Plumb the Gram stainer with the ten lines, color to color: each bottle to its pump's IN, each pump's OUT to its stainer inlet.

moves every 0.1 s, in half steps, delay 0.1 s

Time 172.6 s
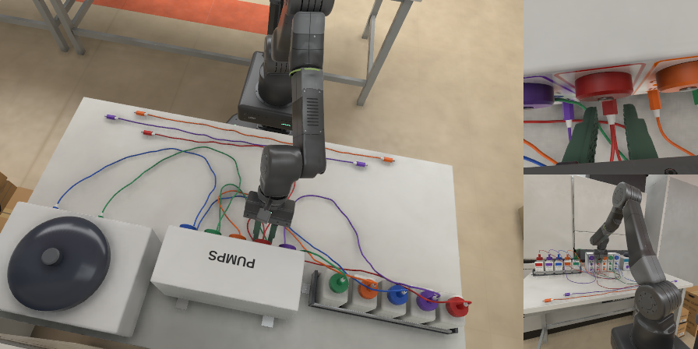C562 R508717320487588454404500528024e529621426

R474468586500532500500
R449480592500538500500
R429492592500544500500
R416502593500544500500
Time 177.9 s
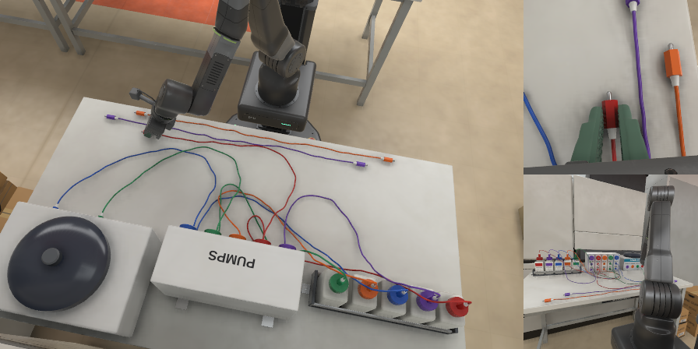C562 R422741413451587510519500598014e497619442

R492444483500488500500
R480436466500476500500
R467434446500464500500
R458438432500454500500
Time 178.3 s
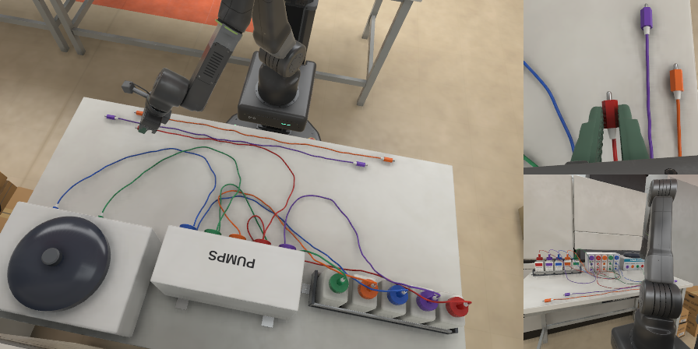C562 R419730408451587504509500600014e501617446

R453446420500446500500
R450458413498444502500
R447470410498442502500
R446484408500440500500
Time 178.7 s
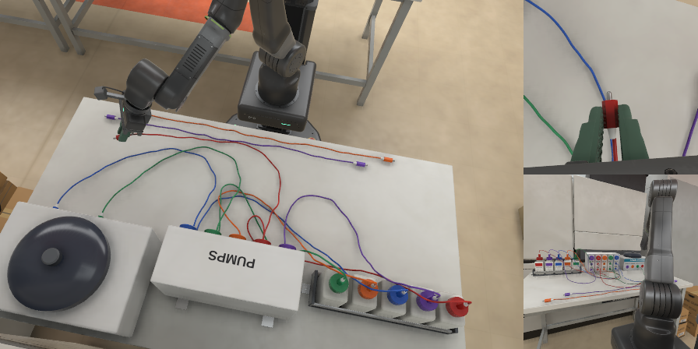C562 R407718389453587483466500594014e497619443

R446498406500440500500
R448506405500442500500
R448510407500442500500
R456516414500442500500
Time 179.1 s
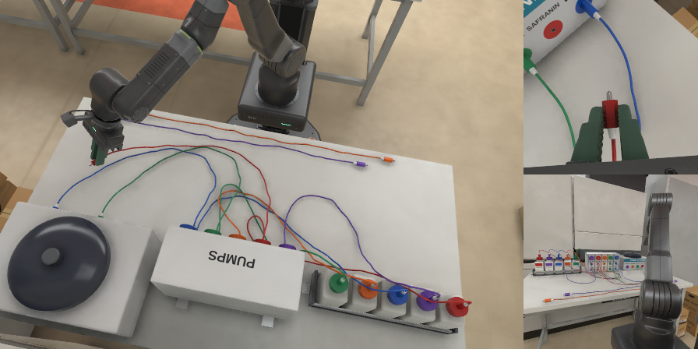C562 R395718368466587465429500570014e484629432

R464526424498442500500
R476538440498446502500
R487548454498454502500
R494546466500466500500
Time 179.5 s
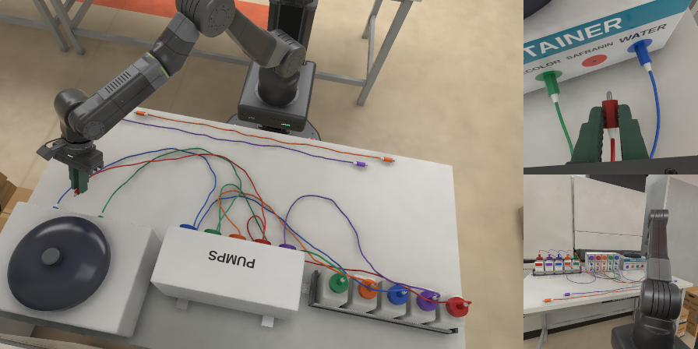C562 R388726352483587454406500535014e471641424

R497538476500478500500
R500524484500488500500
R502510489
hold
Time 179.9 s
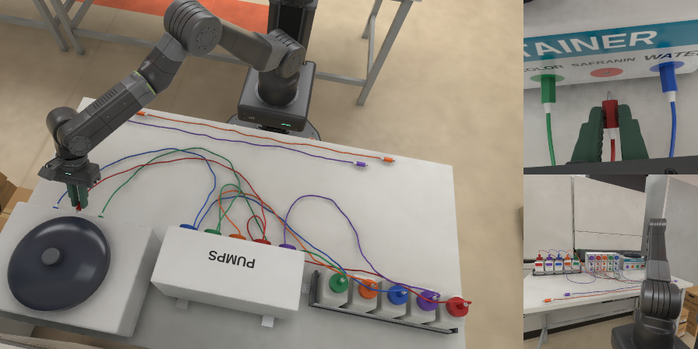C562 R387733346490587452402501521014e467647420

hold
R500498502
hold
R502498500
R500498492
R498498484500502502500
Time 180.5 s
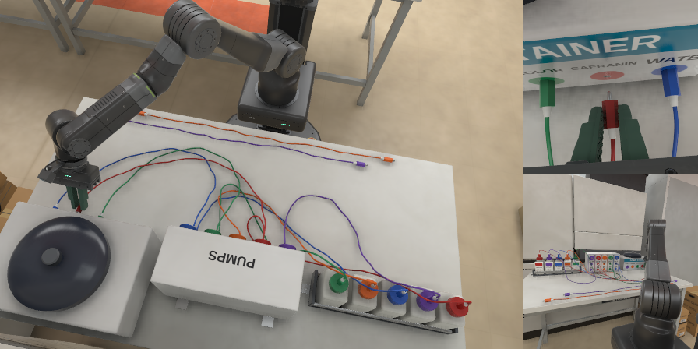C562 R387733346490587452402500521014e467648420

R498500482
R498498482
R498496482
R498496482
